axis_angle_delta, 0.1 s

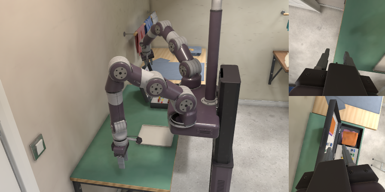R 419 -632 321, 3 -46 -89, -90 -40 18, 34. L 338 301 160, -1 0 -100, 4 -100 0, 48. Base. Camera -45 1204 1040, 24 -85 -47, -97 -24 -6

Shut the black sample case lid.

right position: 1.9 0.0 -0.1; rotation: -0.41 -0.17 -0.90 7.1
left position: 0.0 0.0 0.0
